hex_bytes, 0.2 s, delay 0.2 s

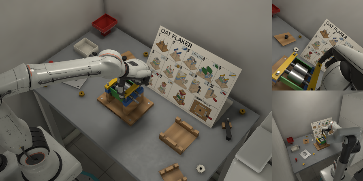R -35 1081 890, 0 100 0, 68 0 74, 76, tips 22 1 177, 21 132 178, 9 64 89, -14 61 80, -31 59 72. Base. Camera 2101, -1 78 63, 100 2 0

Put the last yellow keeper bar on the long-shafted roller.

7F97FA8418008008008E0800800800800800800800800800800800800800800800800800800
